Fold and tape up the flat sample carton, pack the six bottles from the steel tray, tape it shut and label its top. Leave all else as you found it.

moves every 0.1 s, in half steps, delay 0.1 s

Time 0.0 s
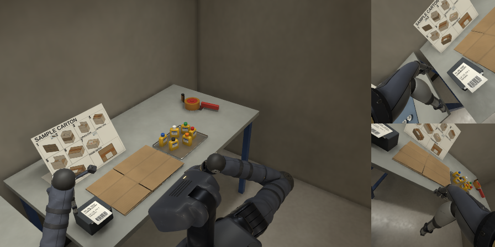C533 R504741492500600500434500575096t515488623i521606624m504606625r487607622l472604602e592727485 L385720453500600500566500425096t515512623i521394624m504394625r487393622l472396602e392731382

hold
Rm500498500
Ri498500500m500481499r500489501l500498501
Ri496500500m500456485r500458494l502476507
Ri495500500m502444462r502436467l506446496
Rm502458456r503448447l507438468
Ri498500500m502481468r502475456l504461454
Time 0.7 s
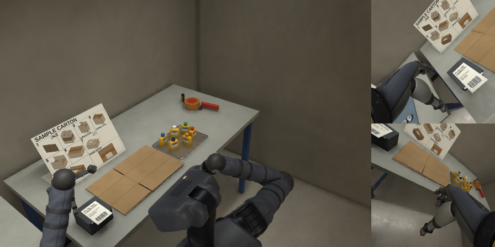C533 R504741492500600500434500575076t515488623i517605624m505553601r488551604l476564606e592727485 L385720453500600500566500425096t515512623i521394624m504394625r487393622l472396602e392731382

Rl502488462
Rm500498493
Rt500501500i499499500m500500495r500501495l501500494 Lt500499500i500501500m500501500r500501500
R479502497498500499500t500509501i499491501 L505506513504508501500t500491501i500509501m500509500r500509500l500507504e496500493
R442506492493498496500t500512501i500489501e406540544 L513514534511520503500t500489501i500513501m500512500r500512500l500509505e494504485
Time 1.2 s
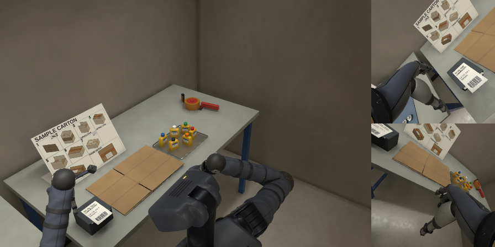C533 R503741492500600500434500575070t515489623i515604624m506543575r490540569l479539560e592727485 L386720453500600500566500425096t515511623i521396625m504394625r487394622l472396602e392731382

R415508489488496493500t500514499i500485496e382524555 L515522550516530504500t500485501i500514501m500512500r500512500l501509504e501514489
R406508487488496493500t500512494i500487490e391494548 L516526556517534504500t500487500i500512500m500512500r500512500l501510504e508524498
R407508484490494501500t500513487i501485483e411488533 L521524557517534504500t500487500i500512500m500512500r500512500l500508503
R406508480492488517500t500512484i500493490e436510514 L523524558517534504500t500487500i500511500m500512500r500512500l500513502
R405508477496488526500t500505491i501496493e445528504 L521522559518534506500t500487500i500512500m500512500r500512500l500513501
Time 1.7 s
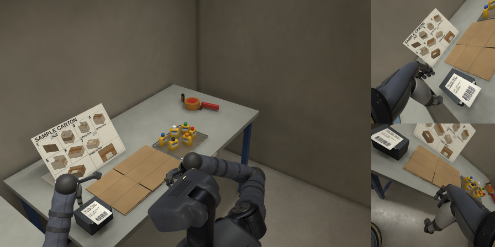C533 R481743488503599490431509571036t515511616i516580612m506544574r490540567l479539559e567730496 L390726467498599514542514410060t515491624i521417625m504414625r488414622l472411609e393735381

R406508472504494524500t500502497i499500500 L521526557520534505500t500489500i500512500m500512500r500512500l500510499
R409508467511502518500t500505500i501495499m500500498r500500498l500500499 L519524557519534503500t500491500i500513500m500512500r500512500l500509499
R415506464519510512500t500502499i500499500m501500500r500500499l500501500 L519526557519534503500t500491500i500513500m500512500r500512500l500510500
R418504461523514509500t500506498i501495498m500500498r500500498l500501499 L519524557520534505500t500491500m500512500r500512500l500512500
R415504460525516508500t501509497i501492497m500500497r500500497l501500497 L519526557518534506500t500490500i500506500m500505500r500505500l500511500
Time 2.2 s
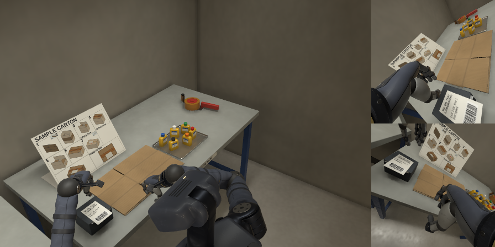C533 R456745480488599499430492571028t515517609i516576609m506544573r490540566l479539559e546737496 L395732484501595531511530405026t515475625i521435626m504433626r488432622l472429609e397742383

R413506458525516508500t501511497i502489495l501500497 L519524557517534504500t500496500i500504500m500506500r500505500l500505500
R411506459527516508500t500496499i499505500m500500502r500500502l500500501 L519524557517534504500t500496500r500503500l500503500
R430504466522514505500r500500502l500500502 L514520546516526504500t500498499i500503499m500501499
R465500482r500500502 L508510525509514502500t500491498i500505499m500502499
R493498496502502501500r500500501l500500501 Lt500498500i500499500m500501500
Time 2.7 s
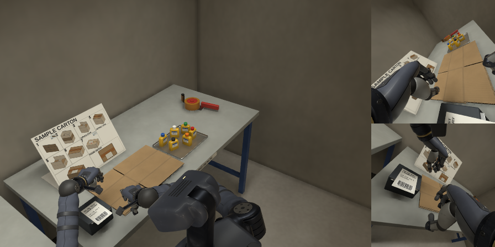C533 R435746471484596522441473576027t516518607i516576608m506544574r490540565l479539558e516737490 L400738498508590542484543411011t515467624i521442625m504439625r488440622l472438609e402744389

Li500498500
hold
Re503492503 L498498499
R500492500e501484504 L498490499e500492498
R500478500e500476502 L500478500e500482500
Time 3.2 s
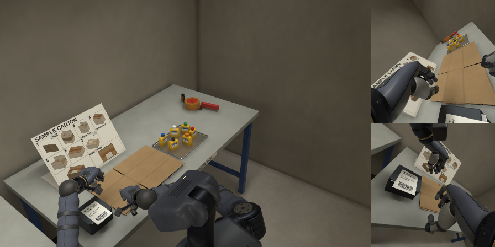C533 R435746471483596522441472576029t516517607i516578608m506544574r490540566l478539559e515737490 L400738498508590543483544412010t515465624i521440625m504441625r488440622l472438609e402744389

R500466500e500470500 L502468500e500470500
R500458500e498462499 L502458500e500460500
R500450500e498456499 L500448500e498454500
R500450498e498454500 L500450500e498454500
R501456498e500456500 L500456500e500458500
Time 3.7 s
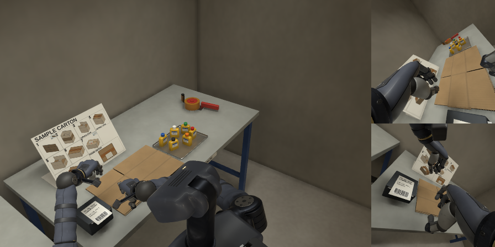C533 R435735472483596522441472576029t516517607i516578608m506544574r490540566l478539559e515728490 L400727498508590543483544412010t515465624i521440625m504441625r488440622l472438609e402735389

R502460500e500458500 L500460500e502462500
R500462500e502462500 L500462500e502462500
R500458500e500458500 L500456500e500458498
R500458500e500458500 L500456500e500458498
R500458500e500458500 L500456498e500460498
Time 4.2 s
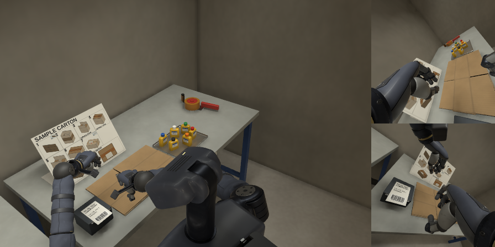C533 R435723471483596522441472576029t516517607i516578608m506544574r490540566l478539559e514716490 L400716498508590543483544412010t515465624i521440625m504441625r488440622l472438609e402724389

R500460500e500460500 L500462500e500462498
R500462500e500462500 L500462500e500462498
R500462500e500462500 L500462500e500462498
R500462500e502462500 L500462500e501464498
R500458500e500460500 L500460500e502460500
